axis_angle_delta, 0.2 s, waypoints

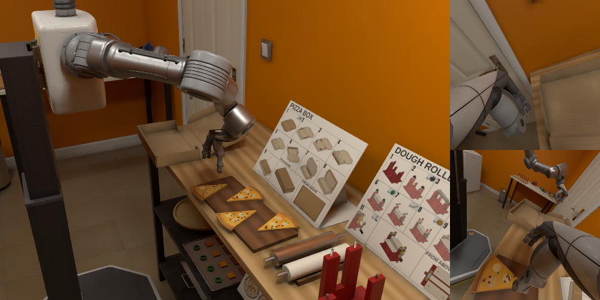R 431 -258 115, -14 7 -99, 3 100 6, 85, tips 10 0 134, 25 102 135, 7 102 135, -11 43 71. L 580 326 147, 8 -16 -98, -96 -26 -4, 0, tips 22 -47 87, 18 -52 135, 7 -48 81, -11 -43 71. Base. Camera -99 -1467 810, 39 81 -44, 90 -43 0

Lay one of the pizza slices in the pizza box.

right position: -2.9 -2.0 -4.4; rotation: -0.28 -0.90 0.34 7.4; thumb: 0.0 0.0 0.0; middle: 0.0 0.0 0.0; ring: 0.0 0.0 0.0
left position: 0.0 0.0 0.0; rotation: 0.93 -0.11 0.36 0.1; thumb: 0.0 0.0 0.0; index: 0.0 0.0 0.0; middle: 0.0 0.1 -0.1; ring: 0.0 0.0 0.0
base: 0.0 0.0 0.0
